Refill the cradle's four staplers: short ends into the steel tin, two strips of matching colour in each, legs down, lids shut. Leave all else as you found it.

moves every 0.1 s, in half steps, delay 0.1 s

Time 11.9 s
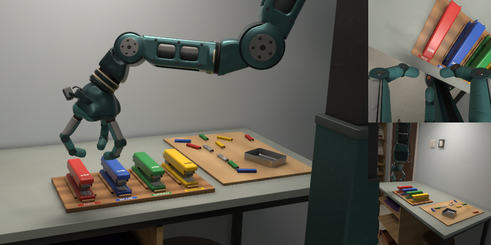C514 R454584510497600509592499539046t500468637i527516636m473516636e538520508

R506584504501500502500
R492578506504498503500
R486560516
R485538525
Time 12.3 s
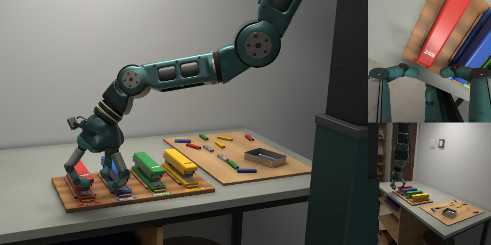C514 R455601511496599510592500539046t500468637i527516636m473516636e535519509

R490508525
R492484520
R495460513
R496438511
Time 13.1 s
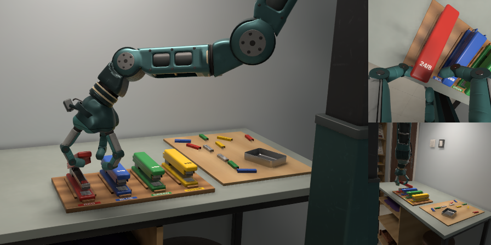C514 R451588519495599510592500539046t500468637i527516636m473516636e534518512

R472426565
R466436572
R463450580
R463462585
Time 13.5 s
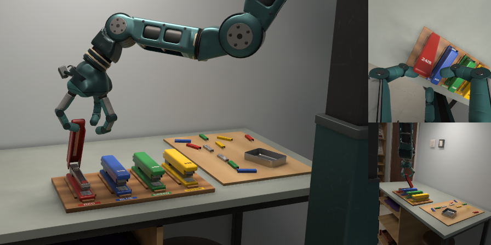C514 R446572532495599510592500539046t500468637i527516636m473516636e528515517

R467476578
R472488567
R482496545
R492496520
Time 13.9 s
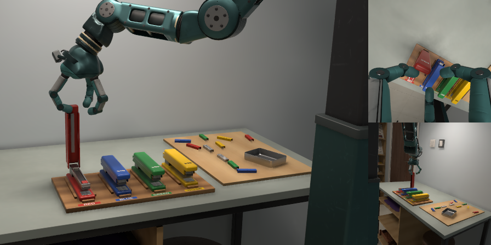C514 R439567549496599510592500539046t500468637i527516636m473516636e519507527

R506496490
R514496469
R511498472
R505498488
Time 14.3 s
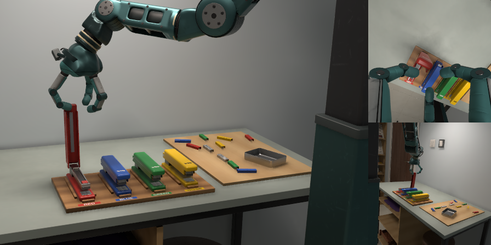C514 R439566549496599510592500539046t500468637i527516636m473516636e519507526

hold
hold
hold
hold
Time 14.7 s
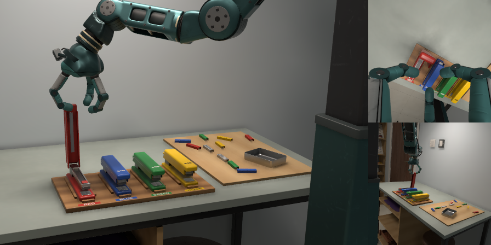C514 R439566547496599510592500539046t500468637i527516636m473516636e520508525

R508504480500498500500t500504500i495497500m505497500
R517512461500496500500t500510500i490495500m510495500
R525536441503488501500t500510500m509495500
R526558430507478501500t500504500i496497500m504497500
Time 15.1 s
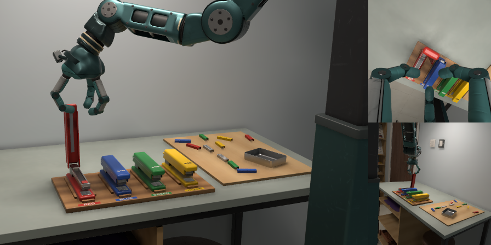C514 R441567543496599510592500540037t500473637i523513637m477513636e522510523

R520574426515466499500t500502500i497498500m503498500
R509578427523454498500t500502500
R502572437528450498500t500500499i499500500m501500500
R499564447527454500500t500503498i494497497m506497497
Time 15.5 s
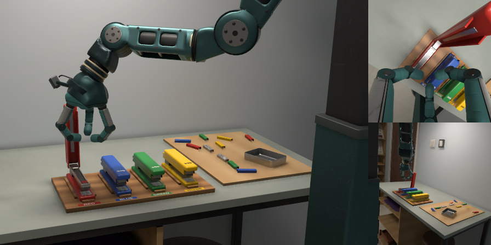C514 R445581528493598519579494561024t500479637i517510637m483510637e527514515

R499558467518468500500t500502500i499500500m501500500
R501550484511482499500t500503499i496498498m504498498
R502528495504492500500t500500501i502501501m498501501
Ri502501501m498501501
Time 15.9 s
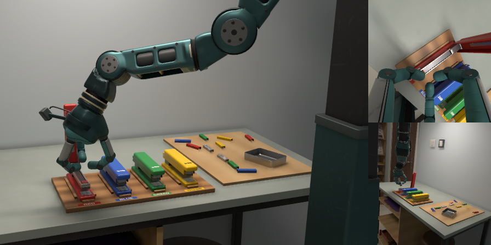C514 R445594521488594531562483577018t500481636i515508635m485508635e524513511

R500500500
hold
hold
hold
hold
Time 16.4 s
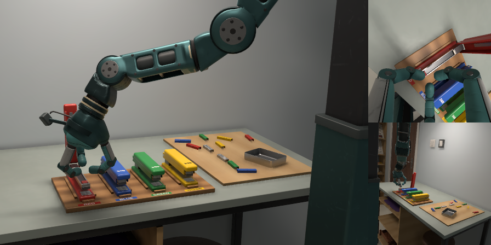C514 R445595521487594532561483577021t500481636i516509636m484509636e524513511

R500512500
R501524497
R501528497
R499526498
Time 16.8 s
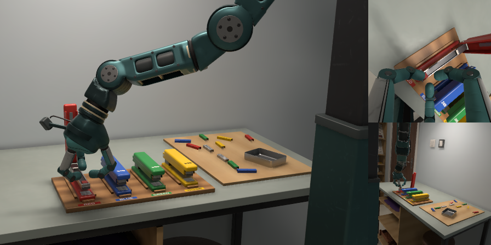C514 R445598520487594531561483577021t500481636i516509636m484509636e522512511

hold
R500504500
hold
hold
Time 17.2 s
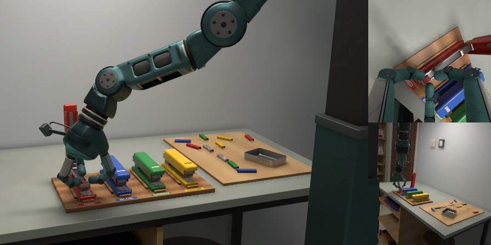C514 R445601520487594532561483577021t500481636i516509636m484509636e519510511

Rt500505500i496498500m504498500
hold
Rt500505500i496498500m504498500
Rt500502500i496498500
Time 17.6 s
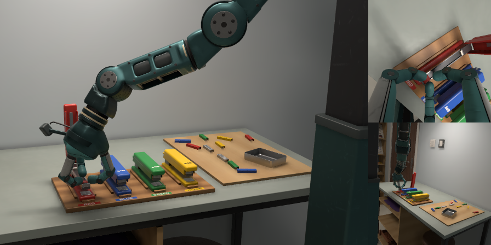C514 R445601520487594531561483577014t500485637i513508636m486508637e519510511

Rt500499499i496498500m500500499
Rt500499499i496498500m500500499
Ri496497500
Ri496498500
